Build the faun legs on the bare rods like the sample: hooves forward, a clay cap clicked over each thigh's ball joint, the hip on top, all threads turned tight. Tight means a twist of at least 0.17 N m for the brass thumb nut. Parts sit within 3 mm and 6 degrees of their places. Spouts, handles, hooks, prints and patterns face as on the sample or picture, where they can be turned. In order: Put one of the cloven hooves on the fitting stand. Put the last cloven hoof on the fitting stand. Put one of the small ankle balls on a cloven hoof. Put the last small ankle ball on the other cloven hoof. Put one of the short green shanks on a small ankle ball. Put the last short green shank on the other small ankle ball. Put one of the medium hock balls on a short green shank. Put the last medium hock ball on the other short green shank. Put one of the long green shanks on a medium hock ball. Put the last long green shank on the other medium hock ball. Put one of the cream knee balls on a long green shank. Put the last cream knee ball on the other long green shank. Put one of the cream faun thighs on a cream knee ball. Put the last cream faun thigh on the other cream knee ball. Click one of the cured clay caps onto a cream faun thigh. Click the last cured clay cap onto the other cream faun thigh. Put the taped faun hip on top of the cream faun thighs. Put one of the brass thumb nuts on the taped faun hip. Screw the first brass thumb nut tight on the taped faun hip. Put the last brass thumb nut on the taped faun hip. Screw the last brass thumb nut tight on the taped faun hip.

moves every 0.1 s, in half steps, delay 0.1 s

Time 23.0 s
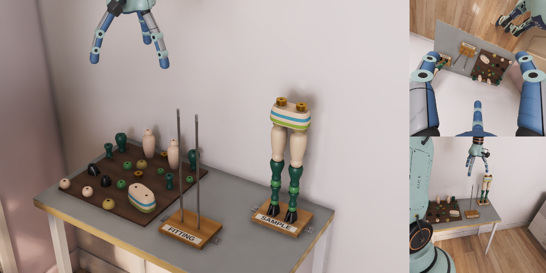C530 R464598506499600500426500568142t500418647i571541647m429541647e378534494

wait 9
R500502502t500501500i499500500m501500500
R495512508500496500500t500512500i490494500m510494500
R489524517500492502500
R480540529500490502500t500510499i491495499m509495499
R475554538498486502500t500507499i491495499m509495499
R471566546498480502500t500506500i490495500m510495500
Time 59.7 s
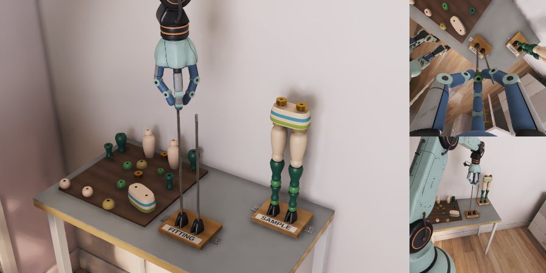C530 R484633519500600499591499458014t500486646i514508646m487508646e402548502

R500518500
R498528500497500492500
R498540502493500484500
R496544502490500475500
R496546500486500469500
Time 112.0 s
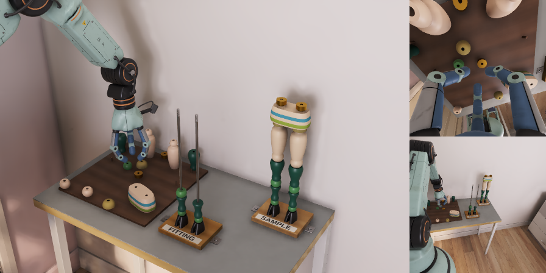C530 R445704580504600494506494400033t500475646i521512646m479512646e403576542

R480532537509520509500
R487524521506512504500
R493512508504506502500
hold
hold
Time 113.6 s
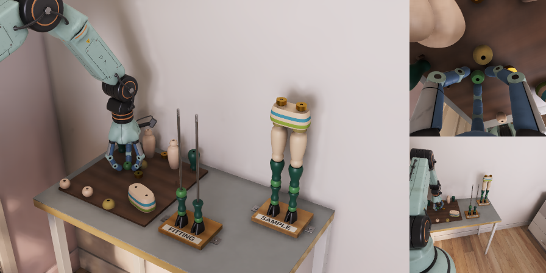C530 R442715585500600499496499400029t500477646i520511647m480511646e405585546

Rt500504500i496497500m504498500
Rt500504500i496497500m504498500
Rt500501500i497498499m502498499
Rt500506497i491495495m508495495
Rt500511495i486492492m514491492
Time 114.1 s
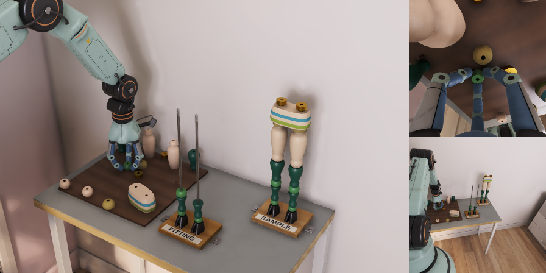C530 R442715585500600499496499400022t500480647i516509647m483509646e405585546

Rt500513494i485491491m516491491
hold
hold
R500488500
R502472498
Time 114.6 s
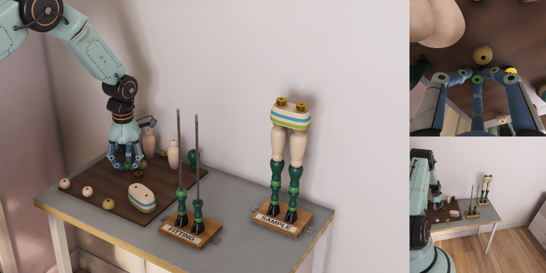C530 R442714585500600499496499400021t500481646i515509646m484509646e404584546

R509450489
R516434475
R529426460
R540424446500502500500
R542424443
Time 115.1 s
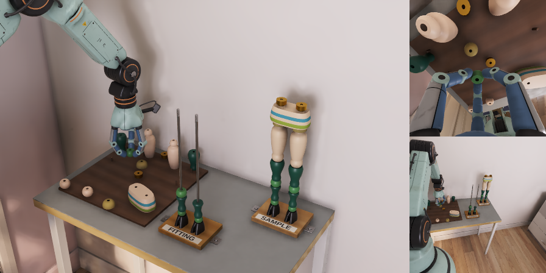C530 R448696577500600500495500400021t500481646i515509646m484509646e403571537

R542426443
R542424443
R540424442
R542424441498502502500
R544424441
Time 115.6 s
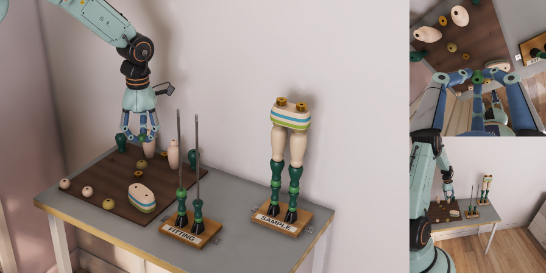C530 R459675561500600500495500400021t500481646i515509646m484509646e403559524

R542426443
R542426443500500500500
R544424443
R542424443500502500500
R542424443
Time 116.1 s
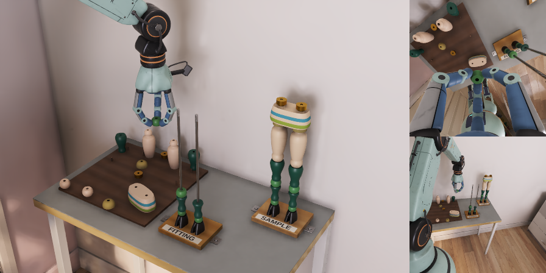C530 R471654545499600501494501400021t500481646i515509646m484509646e401551513

R542426443
R544424443
R544426441498502500500
R546438435
R551452429
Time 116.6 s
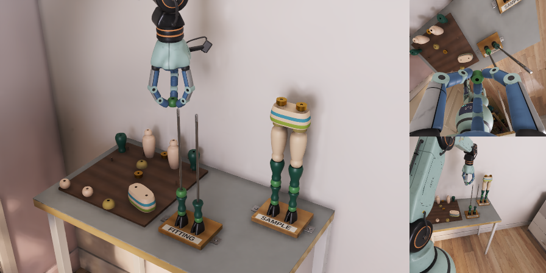C530 R483634528499600500493500400021t500481646i515509646m484509646e402550505

R553474429
R548492433
R535504450
R522506471
R509504489
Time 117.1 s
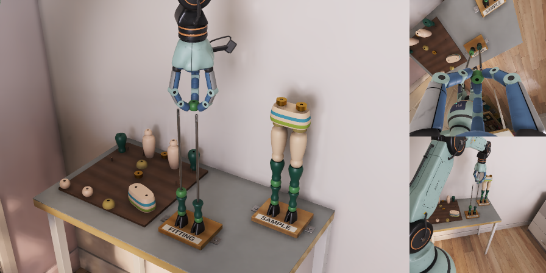C530 R494632513499600500493500400021t500481646i515509646m484509646e410554499

hold
R500500500
hold
R500502500500502500500
R500506498502502500500
R502510498504500498500
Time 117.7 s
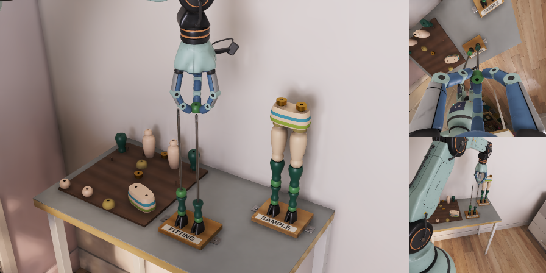C530 R494632512499600501492501400021t500481646i515509646m484509646e410554499

R502512498504500498500
R500516500
R500528500504500502500
R500538500506500504500t500513494i487492493m515491492
R502542498515500511500
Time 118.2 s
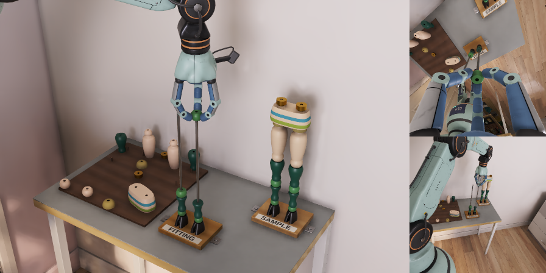C530 R494639512498600505492505400021t500481646i515509646m484509646e411556498

R502544496525498520500
R504544496529498522500
R504546496529500522500
R502548496531500522500
R502552498529500522500
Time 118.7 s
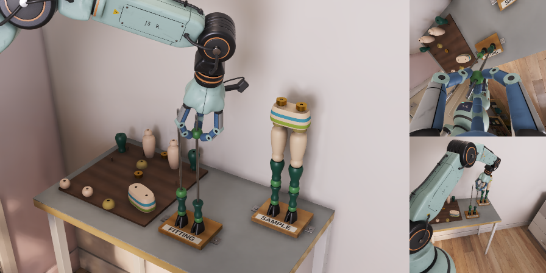C530 R494650512480593530490528405020t500480646i514508645m483508646e424569491

R502566498519500515500
R500582500509500509500i490493496m516493492
R498594502
R498602502
R498604502
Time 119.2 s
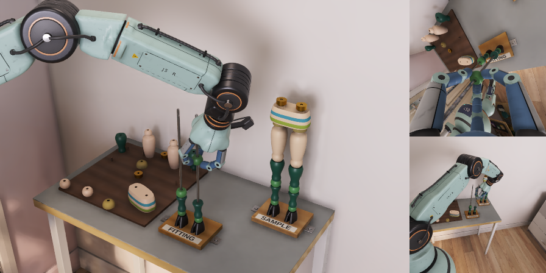C530 R495671512473588538487536408020t500480647i514508644m483508646e432582489

R498598502
R498582502t499514492i491494496
R500562502
R498542502
R498528502
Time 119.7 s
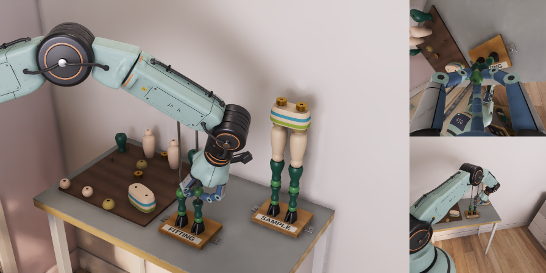C530 R494690512473588538487536408020t500480646i514508644m483508646e436593489

R500514502
R500508502
hold
hold
R500508502
R500512502t499511495i494495498m512495494
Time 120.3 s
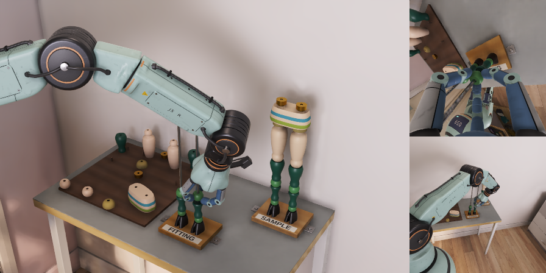C530 R494692512473588538487536408020t500480646i514508644m483508646e436594489

Rt500504498i498498499m504498498
R502506498t500499500i501500500m499500500
R502504498t500497500i503502500m498501500
R504500496m498502500
Rm499501500
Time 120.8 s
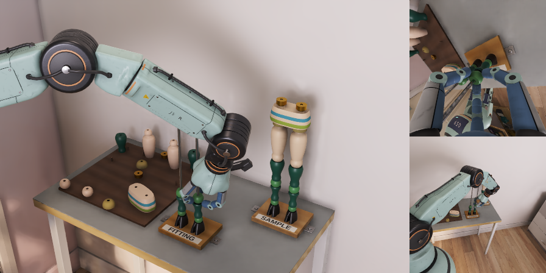C530 R495693511473588538487536408027t500476646i517509645m480509646e436595489

hold
hold
R502488498
R509478493
R530474474i502501501m499502500
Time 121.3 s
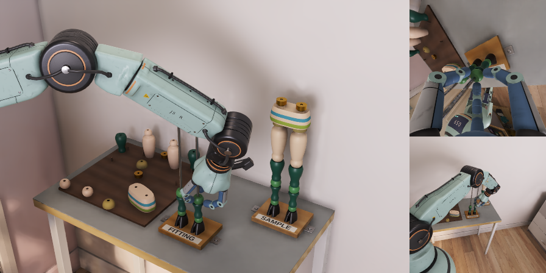C530 R496690510473588538487536408028t500476646i517510645m480509646e436594488

R543478457500498496500i503502501
R502482446501492490500t500499500i503502501m499502500
R446484444499486486500t500495500i506504501m495504500
R415482446495484482500t500492501i508505501m493505501
R407484452495482480500
